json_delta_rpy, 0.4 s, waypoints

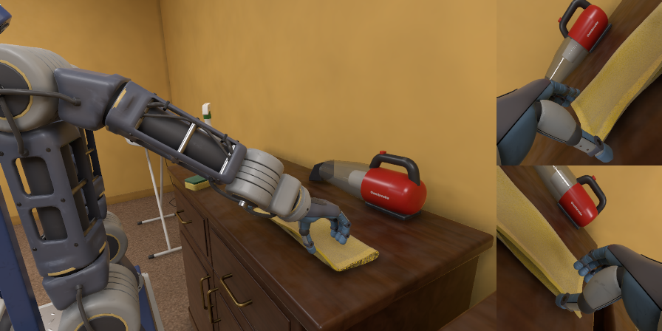R 593 -230 49, 23 -1 -97, 97 -3 23, 44, tips 13 11 105, 17 68 105, 3 67 105, -10 64 103. L 603 3 48, 24 -1 -97, -97 3 -24, 81, tips 13 11 103, 17 -88 105, 4 -90 105, -11 -88 103. Camera 253 -606 348, 43 86 -28, 89 -46 -5

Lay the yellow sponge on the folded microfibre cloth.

{"right": {"position": {"x": -14.7, "y": -5.5, "z": 46.8}, "rotation": {"roll": -0.1, "pitch": 4.2, "yaw": 0.0}, "grip": 0.50, "thumb": {"thumb_x": -0.1, "thumb_y": 2.0, "thumb_z": 0.0}, "index": {"index_x": 0.2, "index_y": -1.4, "index_z": 0.5}, "middle": {"middle_x": 0.3, "middle_y": -0.5, "middle_z": 0.1}, "ring": {"ring_x": 0.0, "ring_y": 2.3, "ring_z": -0.3}}, "left": {"position": {"x": -18.7, "y": 24.1, "z": 45.9}, "rotation": {"roll": 0.0, "pitch": 4.5, "yaw": -6.0}, "thumb": {"thumb_x": 0.2, "thumb_y": 0.1, "thumb_z": 0.4}, "index": {"index_x": 0.0, "index_y": -1.7, "index_z": -0.8}, "middle": {"middle_x": -0.2, "middle_y": -1.3, "middle_z": -0.4}, "ring": {"ring_x": -0.2, "ring_y": -2.7, "ring_z": -0.9}}}
